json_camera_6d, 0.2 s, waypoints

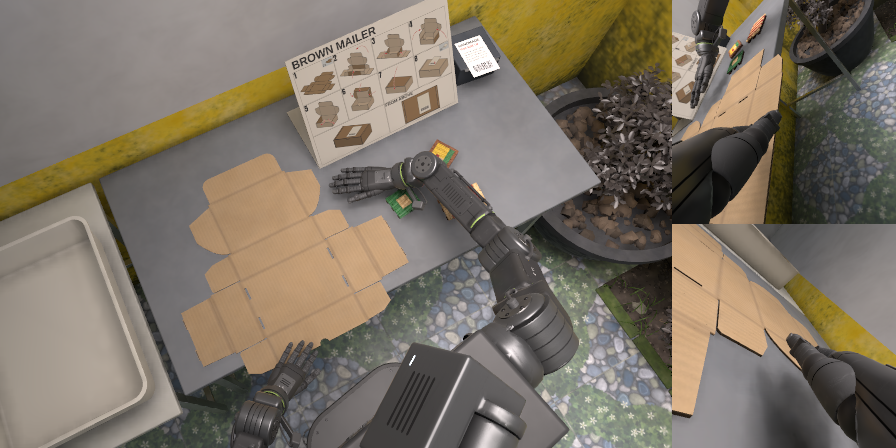R 68 -71 1395, -32 33 89, -95 -13 -29, 25, tips 47 87 62, 22 121 82, 4 129 86, -15 122 82, -34 104 70. L -95 349 1205, -8 31 95, -52 80 -30, 24, tips 46 -87 62, 22 -118 84, 3 -129 86, -15 -121 82, -34 -104 70. Base. Camera 2050, 0 -36 -93
{"right": {"position": [0.068, -0.071, 1.395], "rotation": [-0.021, 0.935, -0.355, -0.947, -0.133, -0.294], "gripper": 0.025, "thumb": [0.047, 0.087, 0.062], "index": [0.022, 0.121, 0.082], "middle": [0.004, 0.129, 0.086], "ring": [-0.015, 0.122, 0.082], "little": [-0.034, 0.104, 0.070]}, "left": {"position": [-0.095, 0.349, 1.205], "rotation": [0.852, 0.514, -0.099, -0.518, 0.800, -0.302], "gripper": 0.024, "thumb": [0.046, -0.087, 0.062], "index": [0.022, -0.118, 0.084], "middle": [0.003, -0.129, 0.086], "ring": [-0.015, -0.121, 0.082], "little": [-0.034, -0.104, 0.070]}, "base": [0.000, 0.000, 0.000]}

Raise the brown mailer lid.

{"right": {"position": [0.068, -0.071, 1.395], "rotation": [-0.021, 0.934, -0.356, -0.947, -0.133, -0.294], "gripper": 0.025, "thumb": [0.048, 0.087, 0.063], "index": [0.022, 0.121, 0.082], "middle": [0.004, 0.128, 0.086], "ring": [-0.015, 0.121, 0.082], "little": [-0.034, 0.105, 0.071]}, "left": {"position": [-0.095, 0.351, 1.226], "rotation": [0.852, 0.514, -0.099, -0.518, 0.801, -0.302], "gripper": 0.024, "thumb": [0.047, -0.087, 0.063], "index": [0.022, -0.120, 0.081], "middle": [0.003, -0.129, 0.086], "ring": [-0.015, -0.121, 0.081], "little": [-0.034, -0.105, 0.071]}, "base": [0.000, 0.000, 0.000]}
